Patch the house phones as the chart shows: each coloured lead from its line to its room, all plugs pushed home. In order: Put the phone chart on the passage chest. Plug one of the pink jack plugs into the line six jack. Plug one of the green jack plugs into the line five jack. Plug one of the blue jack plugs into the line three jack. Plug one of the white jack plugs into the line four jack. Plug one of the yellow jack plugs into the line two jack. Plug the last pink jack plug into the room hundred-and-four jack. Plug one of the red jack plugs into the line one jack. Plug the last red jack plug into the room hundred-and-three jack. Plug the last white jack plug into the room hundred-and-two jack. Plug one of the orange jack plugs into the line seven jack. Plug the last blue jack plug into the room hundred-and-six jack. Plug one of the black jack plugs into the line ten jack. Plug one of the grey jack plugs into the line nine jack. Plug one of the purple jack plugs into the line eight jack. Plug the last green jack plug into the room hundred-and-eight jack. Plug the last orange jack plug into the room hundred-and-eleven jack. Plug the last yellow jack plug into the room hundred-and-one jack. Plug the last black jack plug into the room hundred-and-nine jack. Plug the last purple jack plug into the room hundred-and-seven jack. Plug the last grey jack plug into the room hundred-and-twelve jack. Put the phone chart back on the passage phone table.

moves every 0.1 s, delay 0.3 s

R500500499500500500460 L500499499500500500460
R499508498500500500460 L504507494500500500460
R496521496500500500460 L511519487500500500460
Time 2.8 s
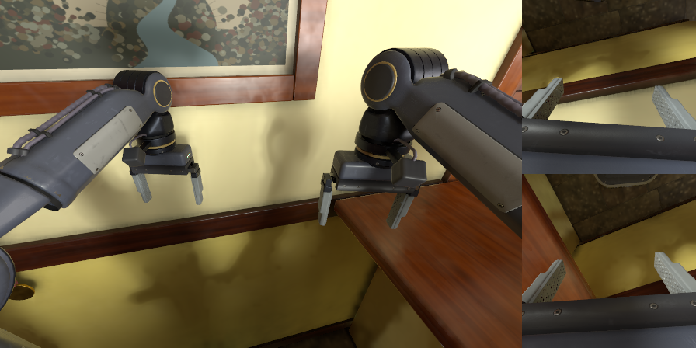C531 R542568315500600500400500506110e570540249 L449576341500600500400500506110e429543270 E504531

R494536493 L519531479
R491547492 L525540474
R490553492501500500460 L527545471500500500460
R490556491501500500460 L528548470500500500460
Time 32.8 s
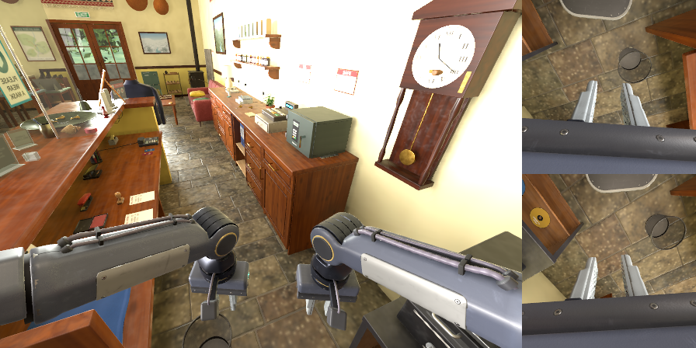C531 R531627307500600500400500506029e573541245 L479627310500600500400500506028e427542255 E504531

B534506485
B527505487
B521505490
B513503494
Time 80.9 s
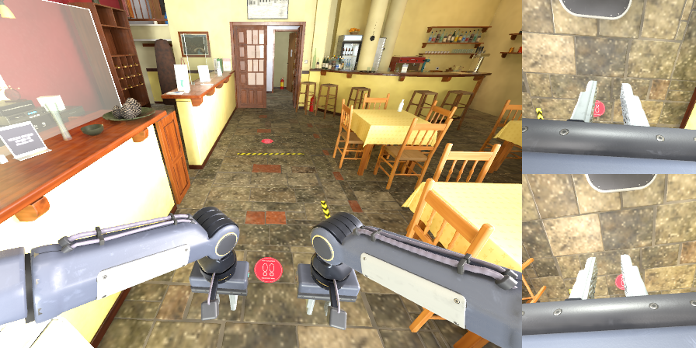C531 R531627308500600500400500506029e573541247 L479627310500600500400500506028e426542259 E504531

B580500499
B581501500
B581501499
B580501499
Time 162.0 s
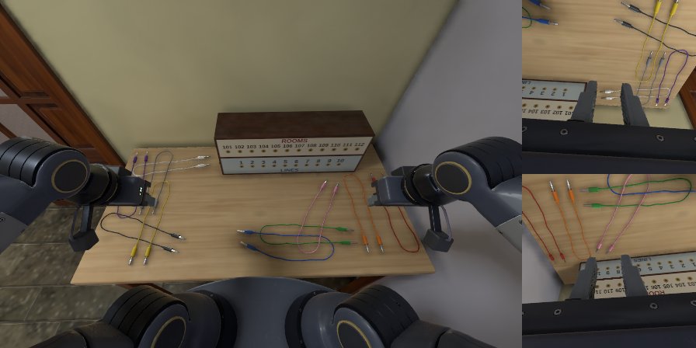C552 R567606309500594534400500500029e590548215 L431605308500594534400500500028e412548212 E500552

R497543545504512499500 L450491479488502501500e501501499
R498544547504512500500 L452491480488501501500
R498544547504512500500 L462492483491501501500
R498543547504513499500 L474495488494501501500
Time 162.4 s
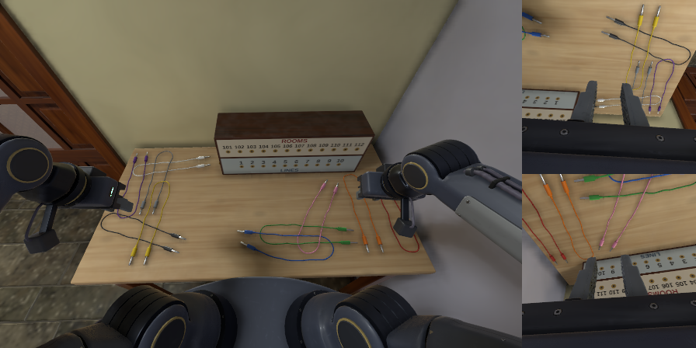C552 R566616320504593537401500510029e586540227 L419603302501597525400500502028e411549210 E500552

R498544547505513499500 L486497493496501500500
R498544547505513499500 L495499498498500500500
R498543546504512499500e464513574
R498542546504512499500
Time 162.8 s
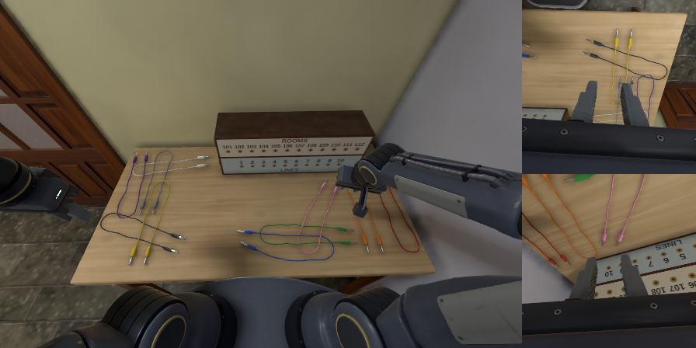C552 R565634339512591539404501527029e577534257 L403600295500599512400500503028e412548211 E500552

R499542545504512499500
R499540542504511498500
R499531534503509498500
R499520523503506499500
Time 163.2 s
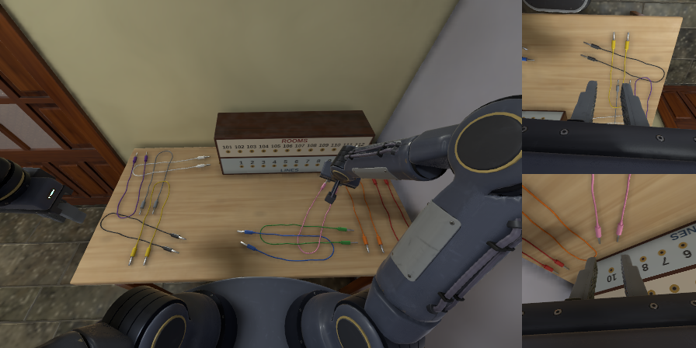C552 R565655360521589541411500546029e559542294 L402600295500599511400500503028e413547211 E500552

R501510512502504500500
R500503504
hold
hold
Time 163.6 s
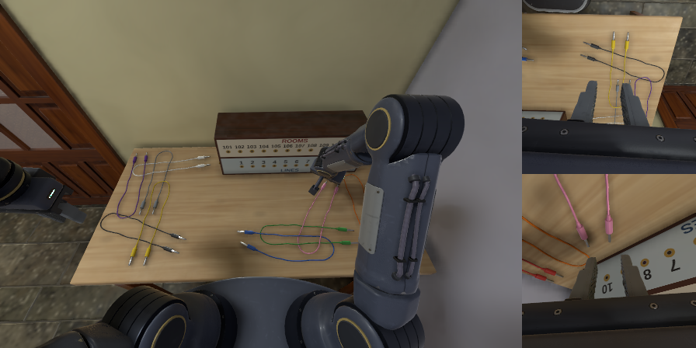C552 R564666372528587541417500555029e551549305 L402600295500599510400500503028e413547211 E500552

hold
hold
R501499499 L501499498
R502499499
hold
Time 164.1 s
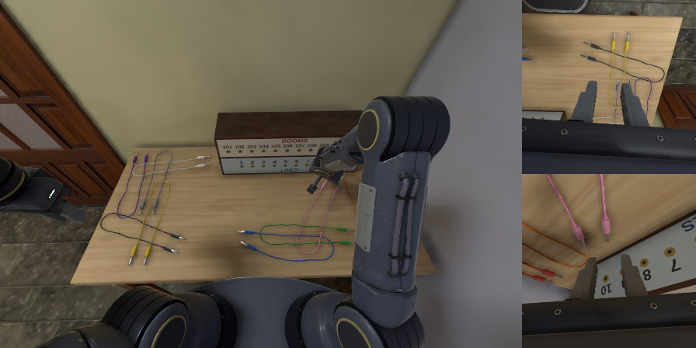C552 R564667373528587541417500556029e550550306 L402600295501599510400500503028e413547211 E500552

L501499498
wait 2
R503510502
R507522506500501500500
R509532509
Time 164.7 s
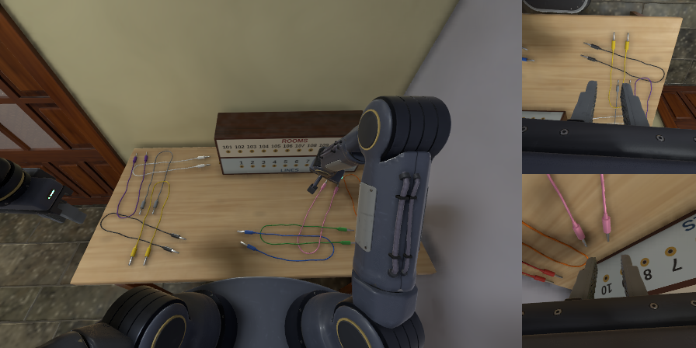C552 R564667373528587541417500556029e550550306 L402600294500599510400500503028e413547211 E500552

R509534511500501500500
R507532507
R505526504e483523516
R502521501e480520512
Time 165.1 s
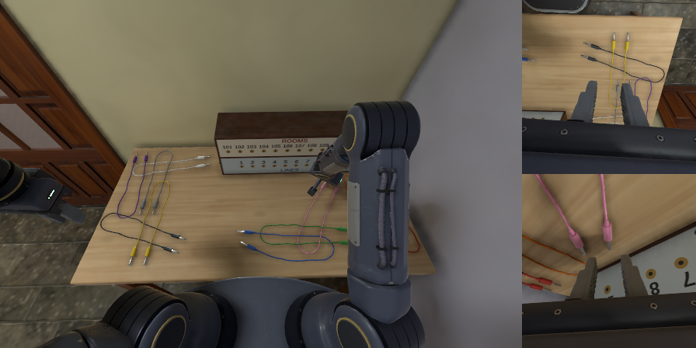C552 R567677376529587541418500557029e547556312 L402600294500599510400500503028e413547211 E500552

R500518500e479518509
R500510499e485512505
Re494504501
R501499499
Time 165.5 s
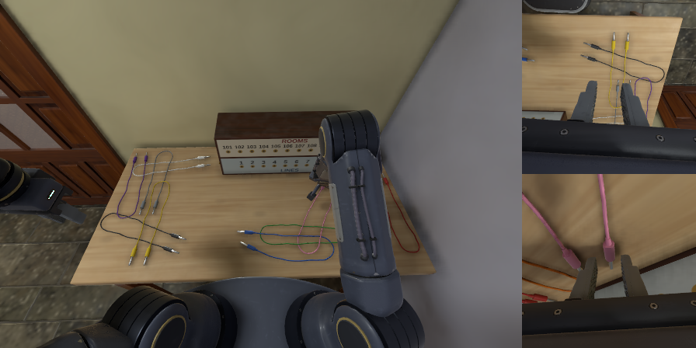C552 R569688378529587541418500558029e540567320 L402600294500599510400500503028e413548211 E500552

hold
R500500499
R501502499500501500500
R500504499
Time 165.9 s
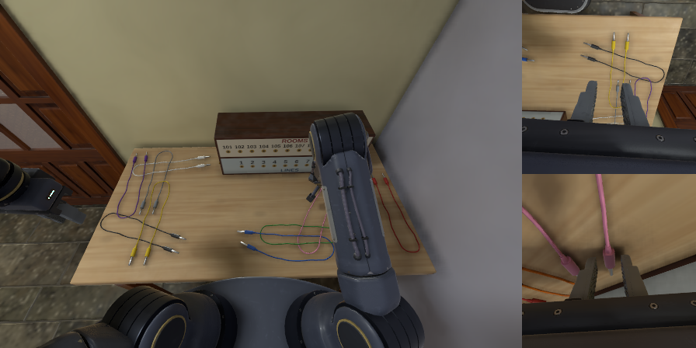C552 R568689378529587541418500558029e536569321 L402600294501599510400500503028e413548211 E500552

R501505499
R500504499
R500504499
R501504499
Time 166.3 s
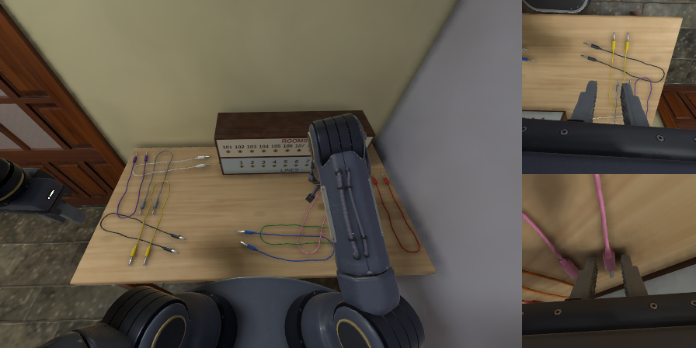C552 R568690378529587540419500558029e535570321 L402600294500599510400500503028e413548211 E500552

R501499499
hold
hold
hold
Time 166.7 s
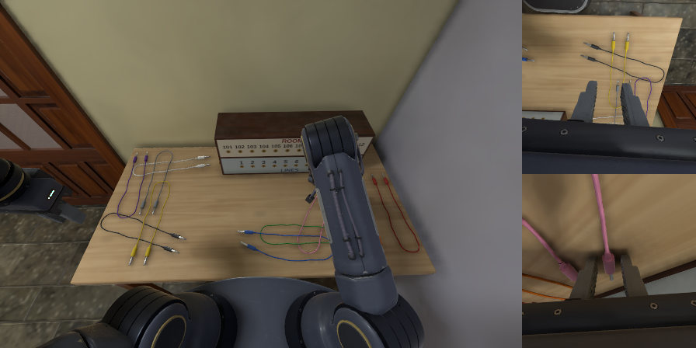C552 R568691378529587541419500558029e533572322 L402600295501599510400500503028e413548211 E500552

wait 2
R501499499
hold
R501498499
R501499499501500500471
hold
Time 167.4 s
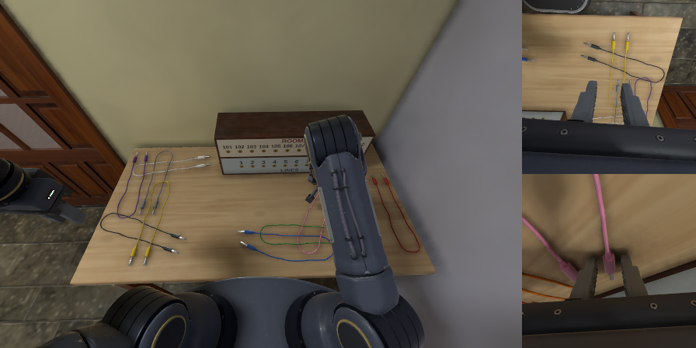C552 R568691378529587540419500558029e534571321 L402600294501599510400500503028e413548211 E500552

hold
hold
hold
hold
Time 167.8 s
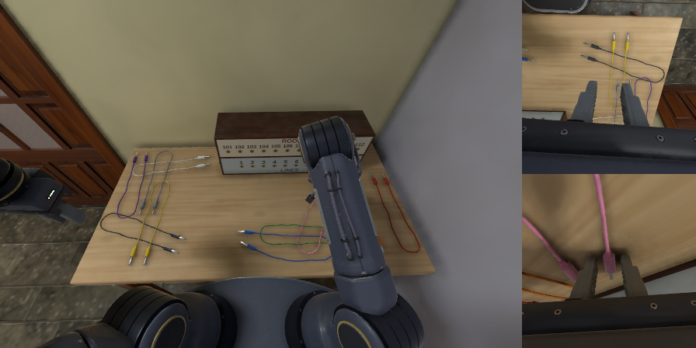C552 R569691378529586541419500558029e531572321 L402600294501599510400500503028e413548211 E500552

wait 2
R501486494
R500473489
R495462485500496501500
R488463486500491500500
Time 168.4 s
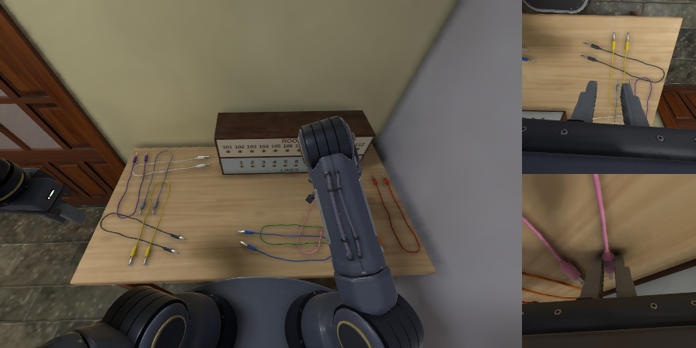C552 R569691378529586541419500558013e531572321 L402600294501599510400500503028e413548211 E500552

R470468492500481500500
R454478498499471500500
R445484503499466500500e485488484
R447489505500467500500e482494489
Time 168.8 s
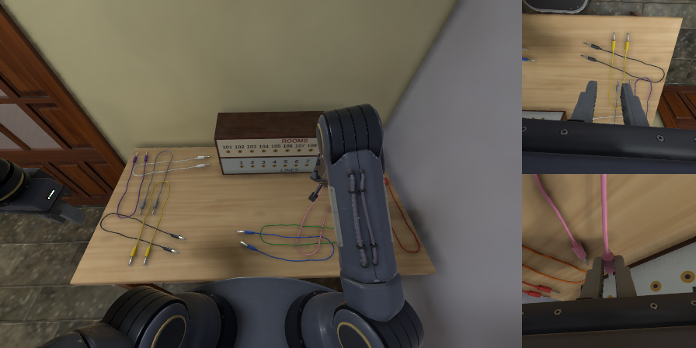C552 R566678374526586543415499553013e536559313 L402600294500599510400500503028e413548211 E500552

R459501509500474500500e486505501
R474511516501483501500e493514512
R488518519500492501500e495520518
R496517518
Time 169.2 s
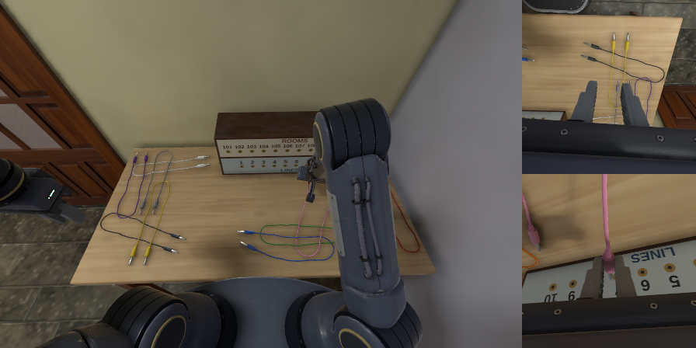C552 R543670375504587550400500508013e531553306 L402600295501599510400500503028e413547211 E500552

R500511511
hold
hold
R501499499
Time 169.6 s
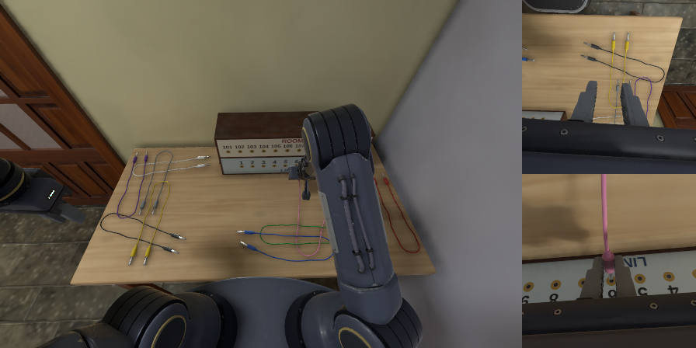C552 R538677382498587550400500497013e529561313 L402600294500599510400500503028e413548211 E500552

hold
hold
R501499502
R501499506
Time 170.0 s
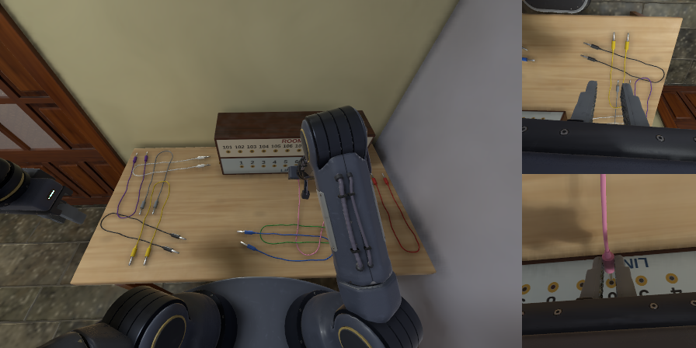C552 R538678382498587550400500497013e529561313 L402600294501599510400500503028e413548211 E500552

R500499508
R500500507
R500499506
R501499504
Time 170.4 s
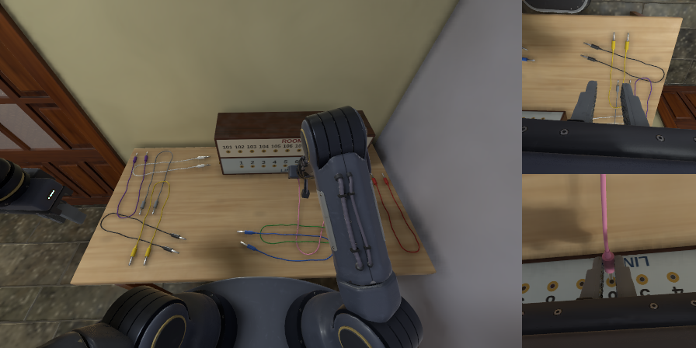C552 R539678384498587550400500497013e529561313 L402600294501599510400500503028e413548211 E500552

R501499504
R501499504
hold
hold
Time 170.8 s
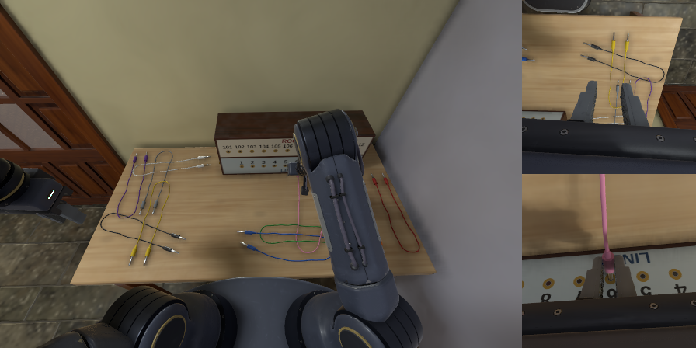C552 R538678386498587550400500497013e527563314 L402600294501599510400500503028e413548211 E500552

hold
R501499503
R501499507
R500499510
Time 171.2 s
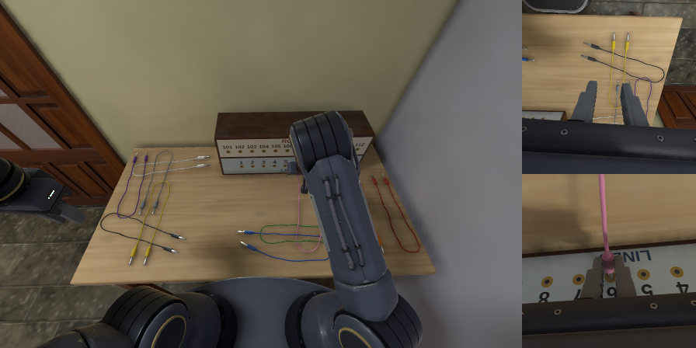C552 R538678388498587550400500497013e525564314 L402600294501599510400500503028e413548211 E500552

R500499511
R500499513
R501499512
R501499514
